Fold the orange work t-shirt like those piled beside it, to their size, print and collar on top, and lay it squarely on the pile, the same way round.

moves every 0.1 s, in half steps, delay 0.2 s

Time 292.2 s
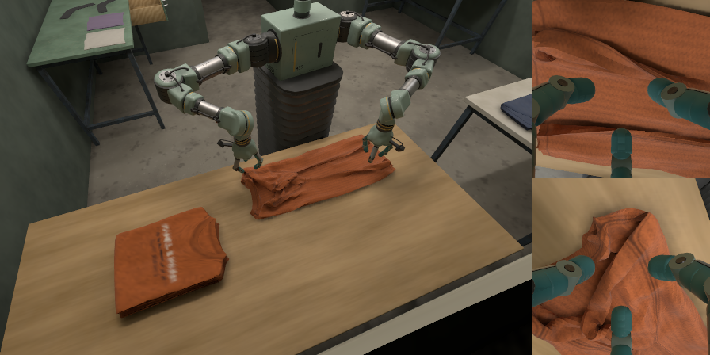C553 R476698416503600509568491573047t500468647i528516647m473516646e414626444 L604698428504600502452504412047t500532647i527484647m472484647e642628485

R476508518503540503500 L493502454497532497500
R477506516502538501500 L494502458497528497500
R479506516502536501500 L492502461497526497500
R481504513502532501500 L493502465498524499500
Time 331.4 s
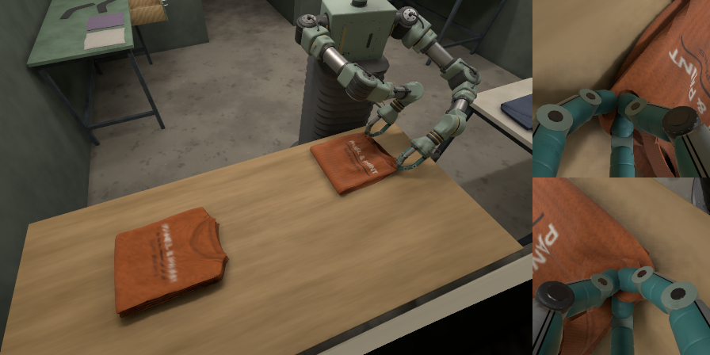C553 R616715481441578482571562534000t500493647i506500647m491506648e587646472 L638715430432568472437426474000t500504647i509493648m493497648e710663507

R515508511e509536518 L516508508
Re505524511
hold
hold
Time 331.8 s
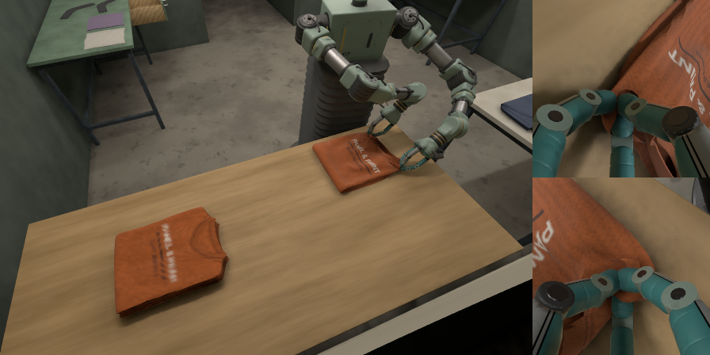C553 R620716483439577481569564534000t500493647i506500647m491506648e591650476 L642716431428562469443421476000t500504647i509493648m493497648e712667512

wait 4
Rt500526481i468485471m533479470 Lt500474481i466522469m533518470
Rt500509491i485495487m517489486 Lt500492491i483512485m516508486
Rt500489498i508508498m495502497 Lt500515500i505499496m493495497
Rt500483500i516513500m487507499 Lt500517500i513494498m485490499
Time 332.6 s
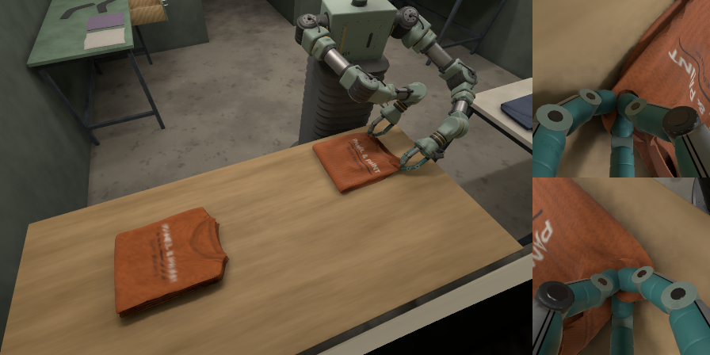C553 R620716483439577481569564534000t500493647i506500647m491506648e591651477 L642716431428562469443421476000t500504647i509493648m493497648e712667512

Rt500481502i518515502m484508500 Lt500522501i515492500m482487501
Lm486491502
Rt500496501i506504501m495502501 L498500500t500506500i505497501m494497501
Ri501500500
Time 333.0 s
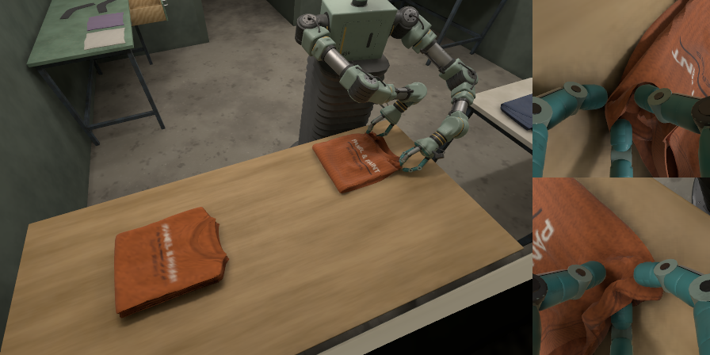C553 R620716483439577481569564534032t500475646i520512646m480512646e591651477 L642716431428562469443421476031t500523646i520488646m480488646e712667512

Rt500502500i498499500m501499500 Lt500496499i495503498m505502498
Lt500490497i487508495m513507495
Lt500485494i480512490m519511491
Lt500489496i486508493m514508494
Lt500496500i495503499m505503499
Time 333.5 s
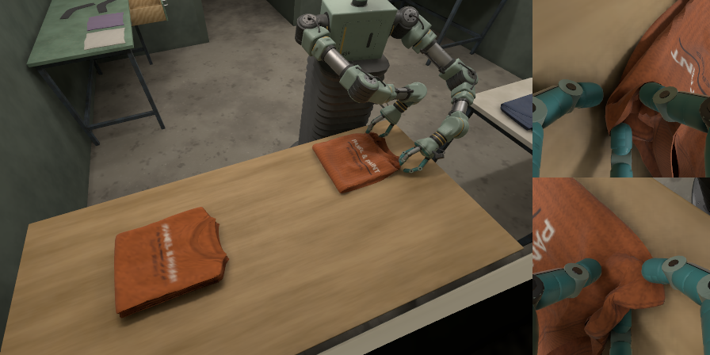C553 R620716483439577481569564534036t500474647i523513647m477513646e591651477 L642716431428562469443421476028t500523645i519489645m481489645e712667512

Lt500502502i502498503m498498503
R501500504 L501500504t500504503i503497504m496497504
R508500506501500496500 L508500506501500498500i504497503
R519500510504502491500 L517500510502500493500t500502502i504498503m496498502
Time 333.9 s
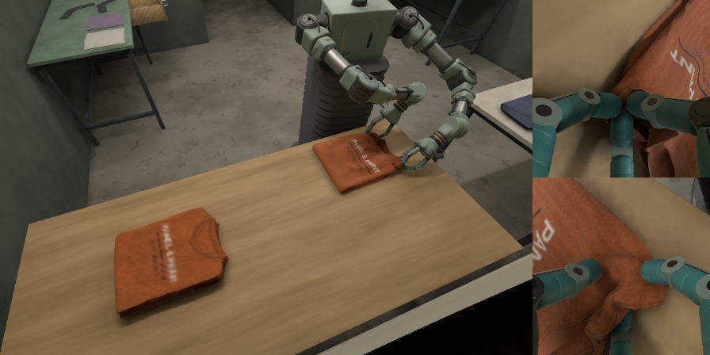C553 R620716483439577481569564534036t500474647i522513647m477513646e591651477 L642716431428562469443421476006t500514643i509496641m491495641e712667512

R528500514506502484500 L526498514505500488500t500502502i503498502m497498502
R535494516509502479500e495500497 L535494516508500484500
R539488515512500472500e487494489 L541486515511498479500t500509501i509494502m491494502
R541478515516498467500e481490482 L543476514514496474500
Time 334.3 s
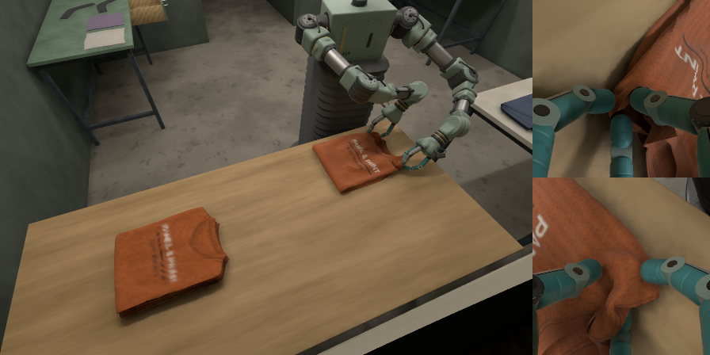C553 R623716484442579482572560535036t500474647i522513647m477513646e592652477 L644716432429564470441423475015t500517645i513493645m487493645e714665513

R542470512520494464500e471488476 L540466513519494468500m493496501
R539460507521492462500e466484471 L539456509522492466500
R536452503523488459500e461482469 L536448503526488463500
R529450501521486462500e457478468 L531448500524484465500i501500500
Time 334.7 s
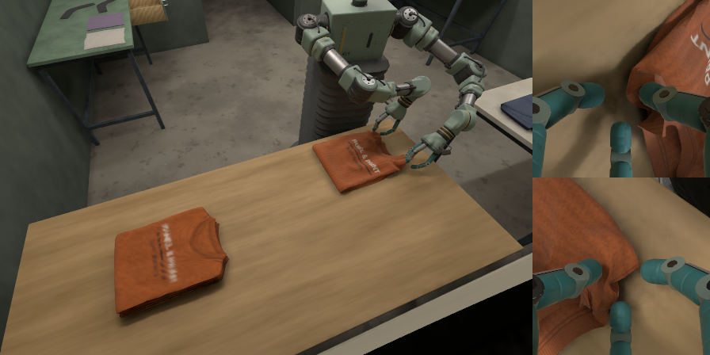C553 R630714486455589489580545540036t500474647i522513647m477513646e589651475 L651714434438574474432433469033t500525646i521488647m479488646e717658512

R523454500517484469500e464474472 L522454499523482469500
R514466499513488478500e472476478 L514466499517486477500
R506480500507492488500 L508480500511490485500
hold
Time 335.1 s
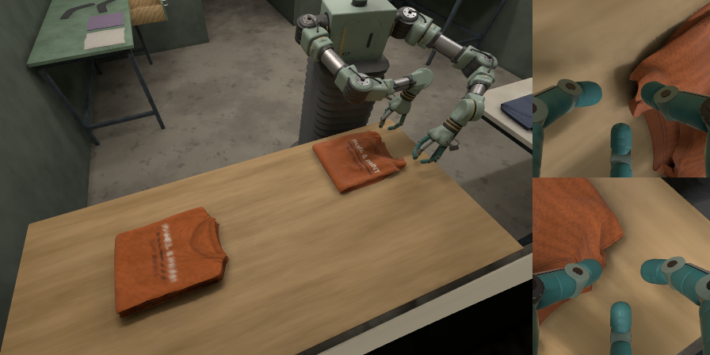C553 R636706487474597497584524549036t500474647i522513647m477513646e583648470 L657706435455587480424451456035t500526646i522487647m478487647e717647507

hold
hold
hold
R502500501502494500500t500496500i504502500m497502500 L500498502504494499500t500504500i504498500m496498500
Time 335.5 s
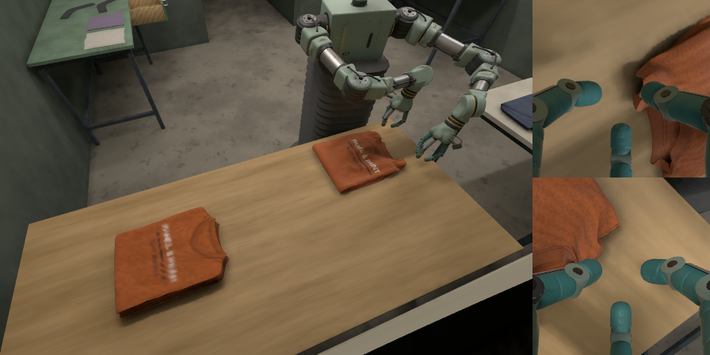C553 R637704487480598499583518553036t500474647i522513647m477513646e581645469 L658704434461591483424458451035t500526646i522487647m478487647e716644505

R508498500503486497500t500494500i505503500m495503500 L504498501507488496500t500506500i505497500m494497500
R514498499503480495500 L511496501511482495500m495497500
R518496498505476495500 L513496501515478492500
R522496497504472493500m499501500 L517494502516474492500
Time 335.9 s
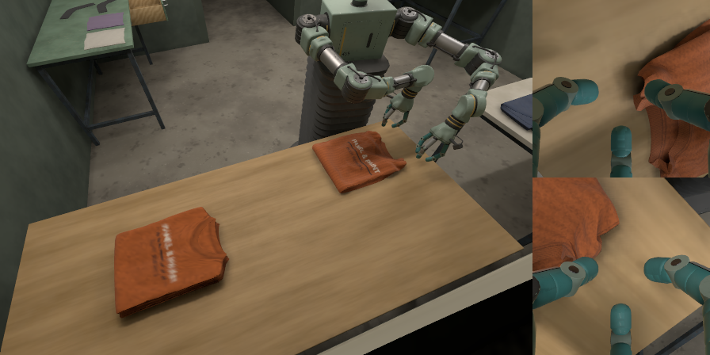C553 R638704487480598499581517556043t500470647i525515647m474514646e582645469 L659704435463591483425460447044t500530646i526485647m474485647e716643505

R524496496506468492500 L519494501516470490500
R526494498506466492500 L519494503517468487500
R526494498506464492500 L521494503517466487500
R528494497504462491500 L521492501517464485500
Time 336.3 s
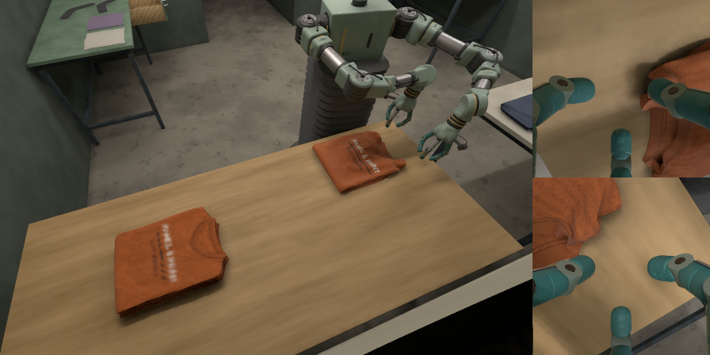C553 R642703486484599500572512568047t500468647i527516647m472516646e583644469 L662703435469594487432468434047t500532646i527484647m473484647e715641503

R528494495504462491500 L523492500517462485500
R530494495504462491500 L523492500517462485500
R530494495504460491500 L523492502515460486500
R528494497504460491500 L523492502515462484500
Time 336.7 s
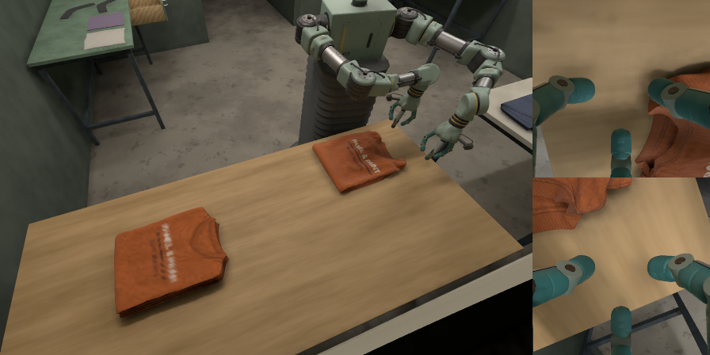C553 R646702485488599499557507582047t500468647i527516647m473516646e585642470 L666702435478597491445480419047t500532646i527484647m473484647e714638501

R528494497503462489500 L523492502513462484500
R526494498504464491500 L521494501513464484500
R526494496502464491500 L519494501511464485500
R524494496502466491500 L517494502509466485500
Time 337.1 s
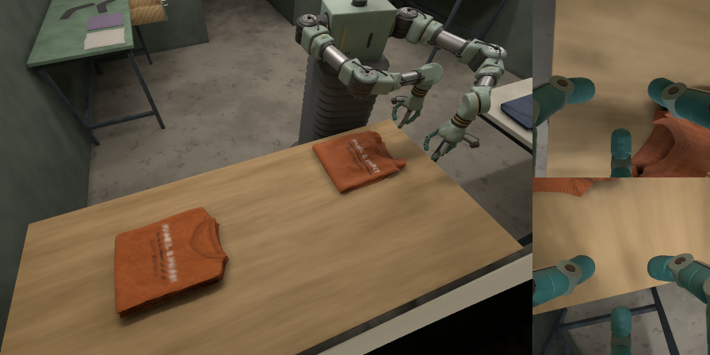C553 R651701484493600500539503592047t500468647i527516647m473516646e586641471 L670701435487599495461490408047t500532646i527484647m473484647e713636499

R522494497500470492500 L517494502509470485500
R520496499500472492500 L515494502507474488500
R516496500500476494500 L513496501505478488500
R510498500 L507498502504484493500
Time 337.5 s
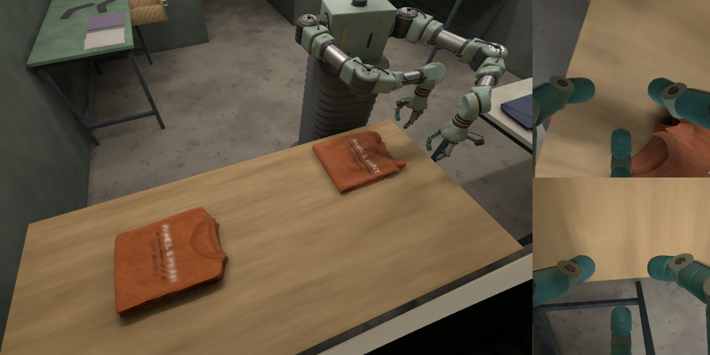C553 R656700483498600500521501598047t500468647i527516647m473516646e588639471 L674700435496600498478498402047t500532646i527484647m473484647e711634497

hold
hold
hold
hold
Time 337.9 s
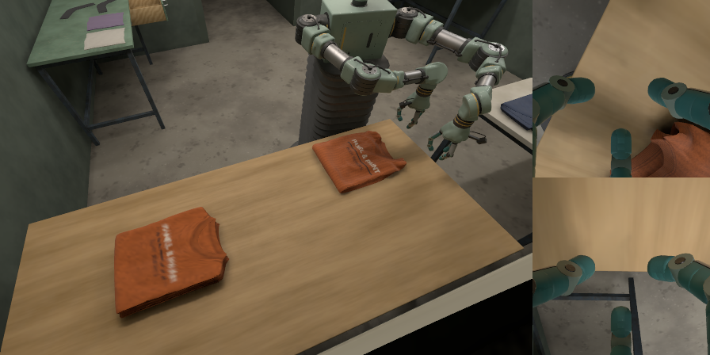C553 R658700483500600500513500599047t500468647i527516647m473516646e589639472 L675700435499600501486500401047t500532646i527484647m473484647e710632496

B500498500
B501492500
B503483500
L494498500500500498500 B505473500
B506464500
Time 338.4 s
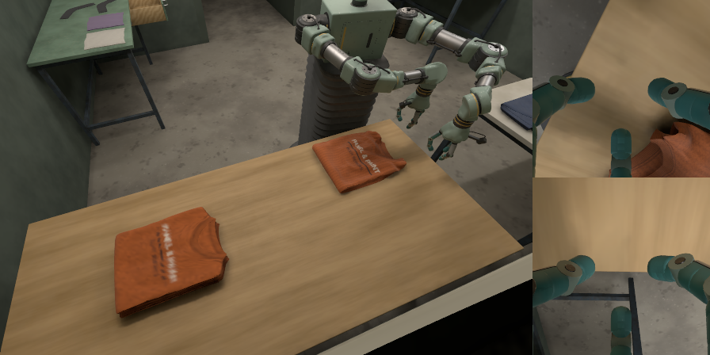C553 R657700483499600500513500599047t500468647i527516647m473516646e587639471 L675700435499600501487500401047t500532646i527484647m473484647e708632495

B507457499
B508450499
B509444499
B510439500
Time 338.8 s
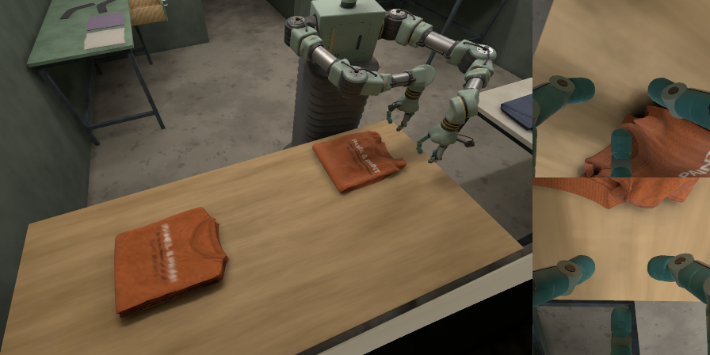C553 R642700478500600500513500599047t500468647i527516647m473516646e573639467 L660699430500600501487500401047t500532646i527484647m473484647e694632490

B511435499
B511432499
B511431499
B511431499
